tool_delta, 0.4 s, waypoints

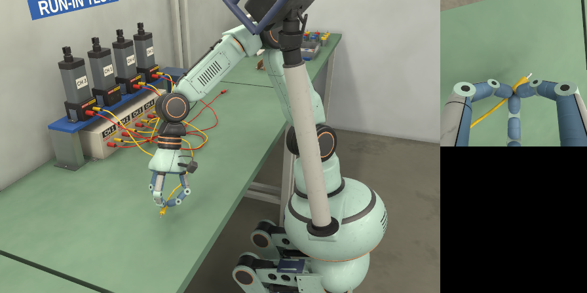R -155 585 763, -10 91 -41, -95 -22 -24, 6, tips 0 -11 132, 12 6 130, -8 6 132. Base. Camera 631, -1 48 88, 100 3 0

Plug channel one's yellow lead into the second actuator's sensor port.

R453517436490491529494t500509494i491495494m512492490 B500500500
